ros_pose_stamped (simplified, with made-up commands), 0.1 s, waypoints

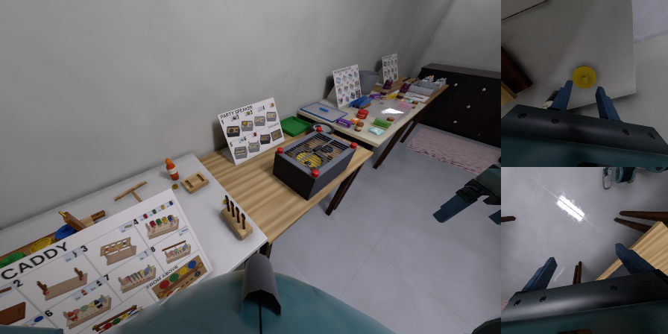R 325 -462 283, 0 0 -100, 0 100 0, 110. L -29 612 63, 0 0 -100, -98 -19 0, 44. Base. Camera 112 3 604, 74 3 -67, 4 -100 0
right_pose: {position: {x: 0.3248, y: -0.4624, z: 0.2829}, orientation: {x: 0.000, y: 1.000, z: 0.000, w: 0.000}}
right_gripper: {position: 0.1100}
left_pose: {position: {x: -0.0286, y: 0.6120, z: 0.0635}, orientation: {x: 0.770, y: -0.638, z: -0.002, w: 0.000}}
left_gripper: {position: 0.0441}
base: {forward: 0.0000, left: 0.0000, turn_left: 0.000}

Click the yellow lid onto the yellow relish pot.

right_pose: {position: {x: 0.3251, y: -0.4624, z: 0.2830}, orientation: {x: 0.000, y: 1.000, z: 0.000, w: 0.000}}
left_pose: {position: {x: -0.0265, y: 0.6101, z: 0.0255}, orientation: {x: 0.768, y: -0.641, z: 0.000, w: 0.004}}
base: {forward: 0.0000, left: 0.0001, turn_left: 0.000}
